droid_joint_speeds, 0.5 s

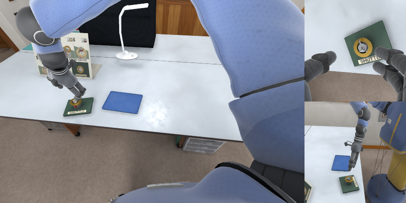R joints 118 1 -110 110 -54 -5 -38, 676 273 158, 35 28 -90, -47 -77 -42, 69, tips 0 -47 175, 15 45 176, -15 45 176. Torso joints 586. Base. Camera 131 -21 612, 62 -16 -77, -25 -97 0

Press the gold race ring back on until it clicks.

[0.03, 0.15, -0.01, 0.41, 0.12, -0.71, 0.13, 0.54, 0.000, 0.000, 0.000, 0.000, 0.000, 0.000, 0.000, 0.000, 0.000, 0.000, 0.000, 0.000, 0.000]
